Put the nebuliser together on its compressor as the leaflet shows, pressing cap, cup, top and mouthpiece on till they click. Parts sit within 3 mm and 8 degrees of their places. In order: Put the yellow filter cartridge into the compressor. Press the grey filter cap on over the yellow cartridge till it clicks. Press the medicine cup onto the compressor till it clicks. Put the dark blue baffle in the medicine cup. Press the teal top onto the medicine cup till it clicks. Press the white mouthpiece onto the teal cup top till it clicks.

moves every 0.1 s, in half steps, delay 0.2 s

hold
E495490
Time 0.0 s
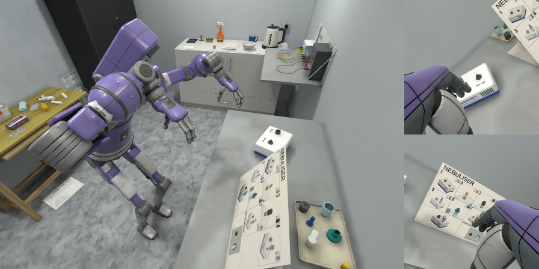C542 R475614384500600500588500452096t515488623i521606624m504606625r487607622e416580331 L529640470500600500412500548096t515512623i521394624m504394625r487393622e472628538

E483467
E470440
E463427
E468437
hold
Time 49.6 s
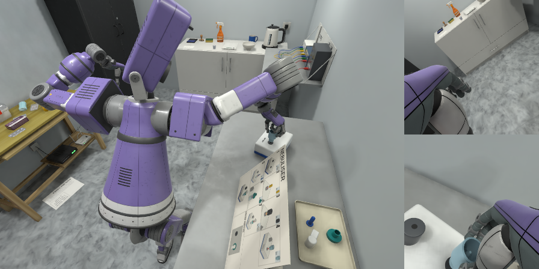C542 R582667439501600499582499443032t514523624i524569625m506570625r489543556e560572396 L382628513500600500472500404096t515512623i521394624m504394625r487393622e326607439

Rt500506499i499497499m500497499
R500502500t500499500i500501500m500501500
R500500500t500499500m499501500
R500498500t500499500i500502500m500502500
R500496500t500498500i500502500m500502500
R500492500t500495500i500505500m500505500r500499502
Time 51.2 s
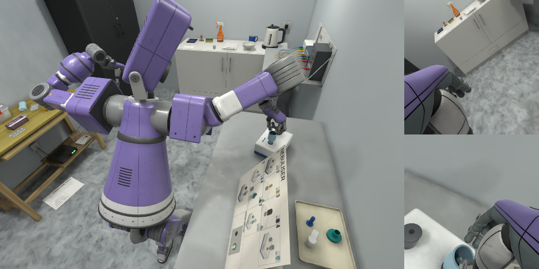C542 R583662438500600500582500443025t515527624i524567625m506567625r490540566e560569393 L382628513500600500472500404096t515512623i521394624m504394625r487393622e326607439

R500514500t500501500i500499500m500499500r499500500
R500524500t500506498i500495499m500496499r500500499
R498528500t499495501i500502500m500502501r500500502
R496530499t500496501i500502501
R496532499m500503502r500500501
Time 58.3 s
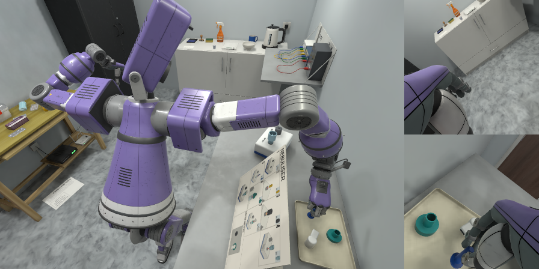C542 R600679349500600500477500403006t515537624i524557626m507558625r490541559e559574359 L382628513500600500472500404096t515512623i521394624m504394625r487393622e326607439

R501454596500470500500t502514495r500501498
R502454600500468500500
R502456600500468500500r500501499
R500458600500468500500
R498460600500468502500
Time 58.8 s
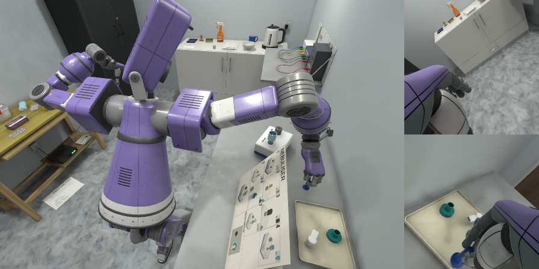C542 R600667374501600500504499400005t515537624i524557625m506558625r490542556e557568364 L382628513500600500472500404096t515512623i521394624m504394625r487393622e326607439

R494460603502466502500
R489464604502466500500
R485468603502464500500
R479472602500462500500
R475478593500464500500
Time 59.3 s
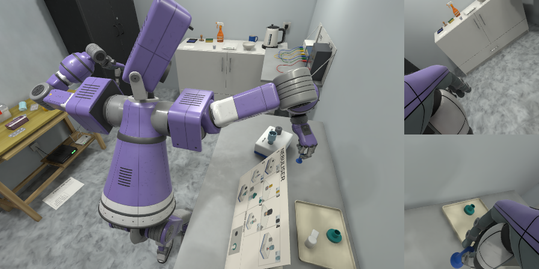C542 R599657400500600499534499406005t515537624i524557625m506558625r490543556e559568370 L382628513500600500472500404096t515512623i521394624m504394625r487393622e326607439

R472486580502470500500
R476492560502476500500e503504523
R481496543502482500500
R486500528502488500500
R489500522502490500500
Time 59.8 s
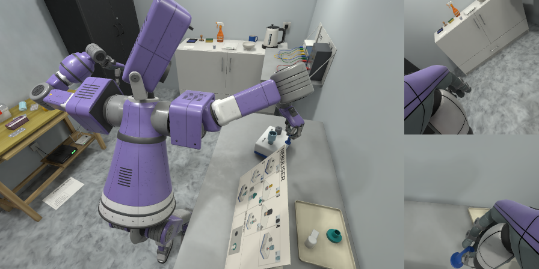C542 R592652420500600499558499419005t516537624i524557625m506558625r490543556e560569378 L382628513500600500472500404096t515512623i521394624m504394625r487393622e326607439

R484500527500488500500
R476498540500482500500
R467500554500476500500t501513495i498492497r500501500
R463502560500474500500
R471508551500478500500
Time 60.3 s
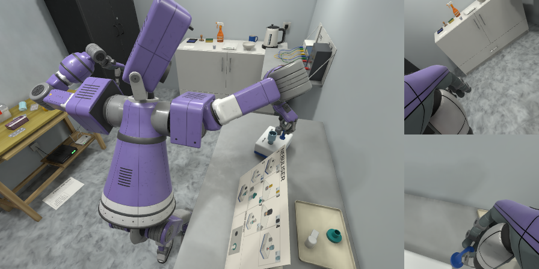C542 R588652429500600500568499427005t515537624i524557625m506558625r490543556e559568384 L382628513500600500472500404096t515512623i521394624m504394625r487393622e326607439

R481510535502484500500
R491508516
hold
hold
hold
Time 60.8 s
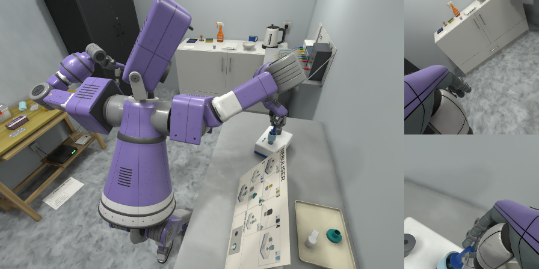C542 R582654439501600500578500438005t515537624i523557625m506558625r490543556e559567390 L382628513500600500472500404096t515512623i521394624m504394625r487393622e326607439

R498506502496500497500
R495512503495500493500
R495514503
R498512502
R500518500
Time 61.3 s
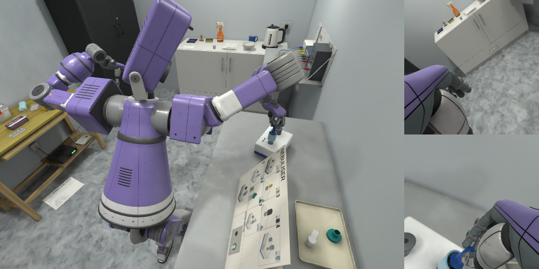C542 R581656439504600498578496438005t515537624i523557625m506558625r490543556e558567394 L382628513500600500472500404096t515512623i521394624m504394625r487393622e326607439

R500524500
R500526500
R500526500
R500526500
R500526500t500513496
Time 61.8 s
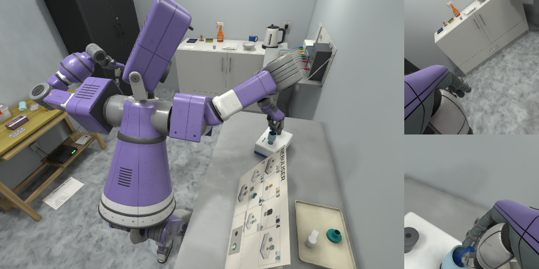C542 R581661439504600498578496438005t515537624i523557625m506558625r490543556e559570396 L382628513500600500472500404096t515512623i521394624m504394625r487393622e326607439

R500516500
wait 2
Rt500510497i499494498m500495498
R500502500t500503499i500498499m500498499
R500500500t500499500i500501500m500501500
R500498500t500499500i500501500m500501500
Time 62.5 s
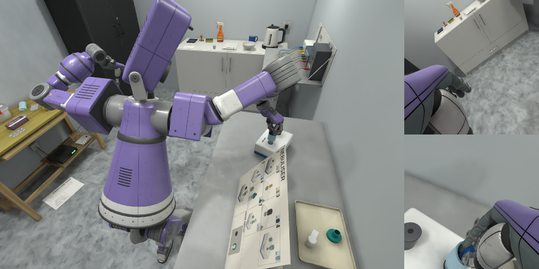C542 R581664439504600498578496438005t515537624i524557625m506558625r490543556e559571397 L382628513500600500472500404096t515512623i521394624m504394625r487393622e326607439

R500498500t500498500i499502500m500502500
R500494500t500499500i499500500m500499500
R500476500t500496500i500503500m500503500
R503456495t500490500i500509500m500509500r500498504
R522454474500508500500t500486500i500514500m500515500r500497506
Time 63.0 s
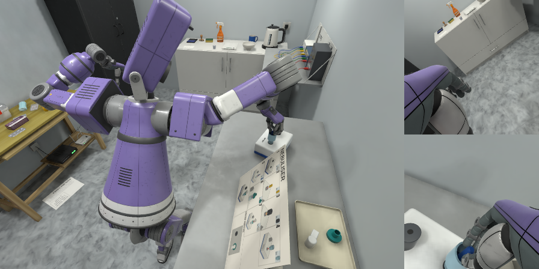C542 R582662439504600498578496438010t515535624i523560625m506560625r490543556e559570396 L382628513500600500472500404096t515512623i521394624m504394625r487393622e326607439

R541464449500518500500t500489500i500510500m500510500r500497507
R554486435500524500500r500499506
R556502434500524500500r500500504
R546512446500518500500
R532510462500512500500r500500501
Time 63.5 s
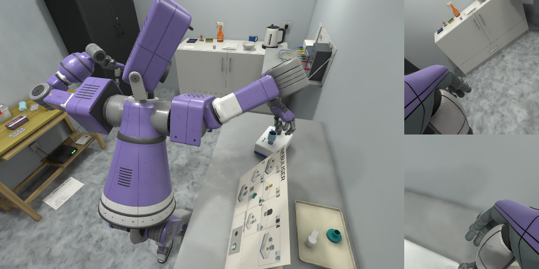C542 R592656427503600498568497427036t515521624i523573625m506573625r490540565e560570383 L382628513500600500472500404096t515512623i521394624m504394625r487393622e326607440

R520508473500508500500r500500501
R517506479500508500500
R523510468500510500500
R532516453500514500500
R541522431500518500500
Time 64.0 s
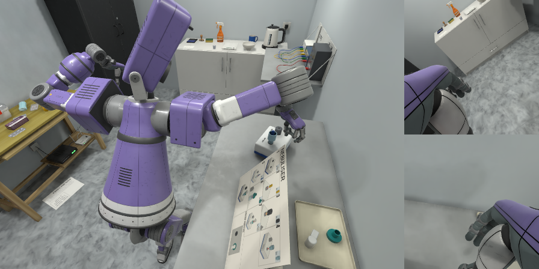C542 R598658418502600499561498421036t515521624i523573625m506573625r490540566e562572378 L382628513500600500472500404096t515512623i521394624m504394625r487393622e326607439

R544526415500520500500
R543530400502522500500
R537532397502520500500
R530532394500518500500
R524532393498516500500
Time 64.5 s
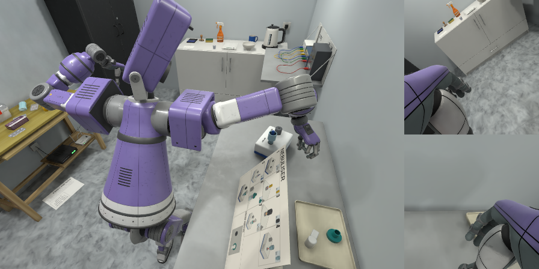C542 R609665397501600500546499411036t515521624i523573625m506573625r490540566e561574369 L382628513500600500472500404096t515512623i521394624m504394625r487393622e326607440

R520532390500516500500
R515530393500514500500
R514532391500512500500
R510532392500512500500
R509532394498512500500
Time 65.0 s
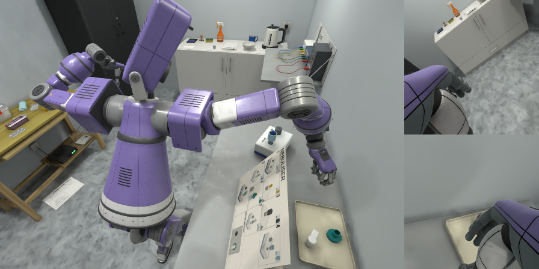C542 R613673369501600500534500406036t515521624i523573625m506573625r490540566e559573363 L382628513500600500472500404096t515512623i521394624m504394625r487393622e326607440

R509532396498510500500
R508530400500510500500
R508530402500510500500
R508528410500510500500
R508528418498508500500
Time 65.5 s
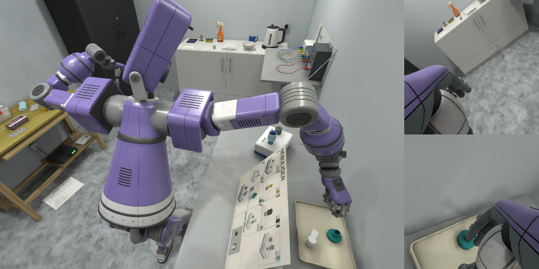C542 R616683339500600500524500403036t515521624i523573625m506573625r490540566e560577360 L382628513500600500472500404096t515512623i521394624m504394625r487393622e326607440

R506524438498506500500
R502522458500504500500
R502514480500502500500
hold
R500500500
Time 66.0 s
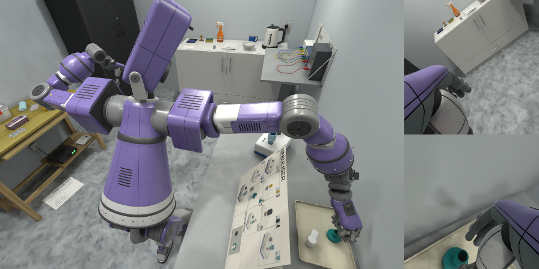C542 R617688327500600500520500402036t515521624i523573625m506573625r490540566e562583358 L382628513500600500472500404096t515512623i521394624m504394625r487393622e326607439

hold
R500502500
R498516502
R498532502t500502500i500497500m501497500
R500540500t501504500i500498500m500498500
R502538500t501514497i500493498m500494498r500500498
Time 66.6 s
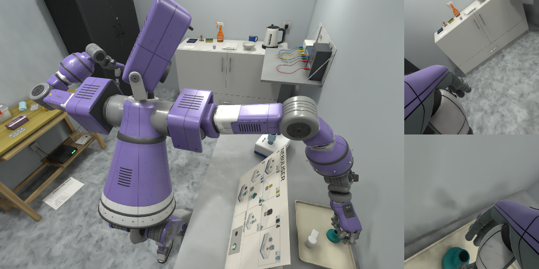C542 R617691328500600500520500402036t515521624i523572625m506572625r490540566e563586358 L382628513500600500472500404096t515512623i521394624m504394625r487393622e326607439

R500522500t500502500i500499500m500499500r500499500
R500508500t501511498i500494499m500494499r500500498
Rt500494502i500502501m500502501r500500501
Rt500498501i500500501m500499501
Rt499500501i500498501m500497501
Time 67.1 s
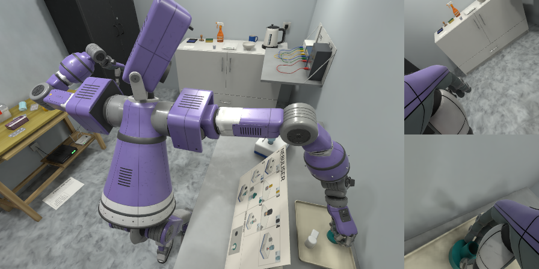C542 R617696328500600500520500402020t516531623i523566625m506566624r490540565e564590359 L382628513500600500472500404096t515512623i521394624m504394625r487393622e326607439

Ri500496500
Rt500504500i500494500m500495500
Rt500504500i500494500m500495500
Rt500499500m500495500
Rt500501499i500498499m500499499
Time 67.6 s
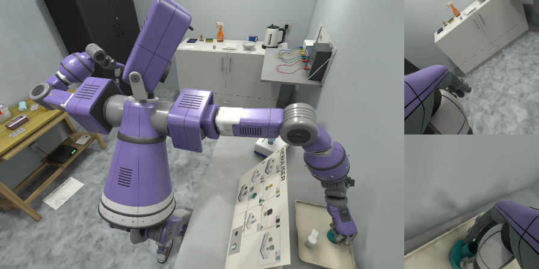C542 R617696328500600500520500402017t515531624i524563626m506563626r490540566e564590359 L382628513500600500472500404096t515512623i521394624m504394625r487393622e326607439

Rt501513496i499495498m500495497r500500499
Rt503526491i498490496m500491495r500500497
Rt504532487i498486495m499487494
R500496500t503529488r500500497
R500478500i497484494m499486494r500500497
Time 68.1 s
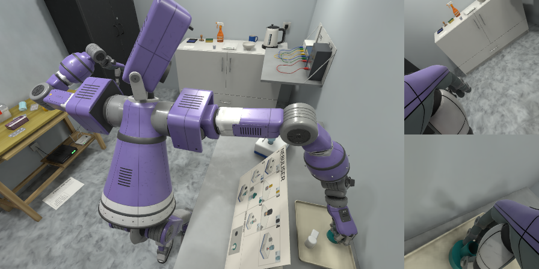C542 R617696328500600500520500402013t515533624i524561625m506561625r490540563e564590359 L382628513500600500472500404096t515512623i521394624m504394625r487393622e326607439

R499456504i497484494
R495438525500498500500r500500497e485446495
R490434551500494502500e480438498
R485438573500492502500r500501497e481440504
R483448586500490500500
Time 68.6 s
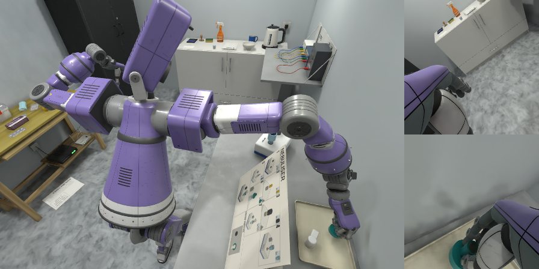C542 R616685333500600500522500402012t515533624i525561625m505560625r490540559e561580358 L382628512500600500472500404096t515512623i521394624m504394625r487393622e326607439

R481454594500490500500
R481458596500490500500r500501498
R479458602502490502500
R479460604502488502500
R479462606502488500500
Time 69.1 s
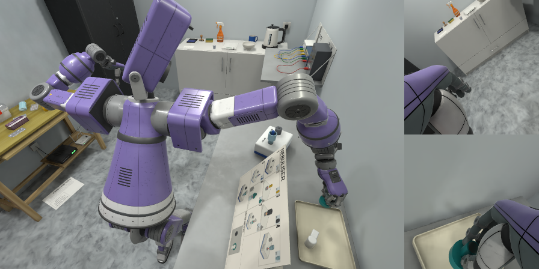C542 R611672357500600499530499405012t515533624i525561625m505560625r490542556e557568362 L382628513500600500472500404096t515512623i521394624m504394625r487393622e326607439

R479462602500488500500
R477462604500488500500
R477464604502488500500e501496516
R475466605502486500500
R473468605502482502500
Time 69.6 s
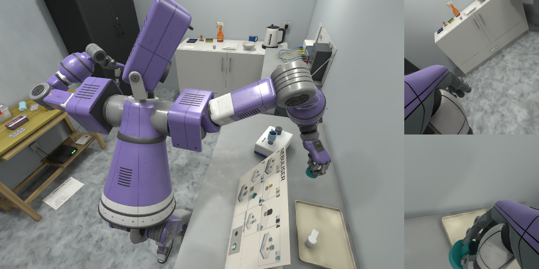C542 R605662384501600499541499409012t515533624i525561625m505560625r490542556e556564368 L382628513500600500472500404096t515512623i521394624m504394625r487393622e326607439

R469470602500480502500
R466474605500478500500
R464480599500476500500
R464484589502476500500
R470490569502478500500
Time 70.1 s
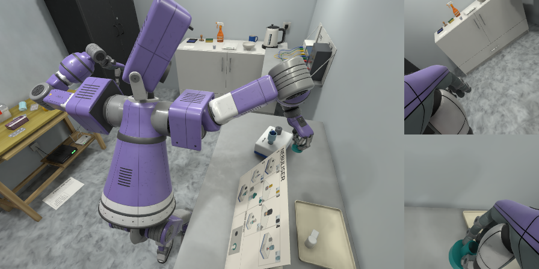C542 R597655411500600499557499418012t515533624i525561625m505560625r490542556e557564376 L382628513500600500472500404096t515512623i521394624m504394625r487393622e326607439

R475494552502482500500
R483500531502488502500
R487500522502492500500
R484500527500488500500
R477500542500482500500
